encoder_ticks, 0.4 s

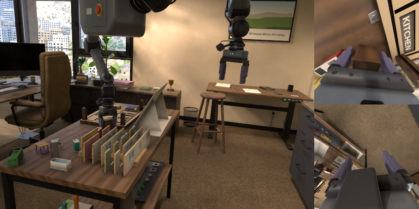R joints -34 127 9 125 -49 9 143, 367 -389 402, 0 0 -100, 0 -100 0, 94. L joints 25 52 -108 106 -17 -49 25, 107 243 37, 0 0 -100, 100 2 0, 78. Torso joints 690. Base. Camera -552 -998 544, 62 74 -25, 78 -63 5
1665,3492,2150,3472,1493,2148,3670,94,2337,2645,821,3252,1860,1493,2329,78,690,0,0,2048

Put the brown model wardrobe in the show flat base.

1665,3492,2150,3472,1493,2148,3670,94,2336,2645,821,3252,1860,1493,2329,21,690,0,0,2048
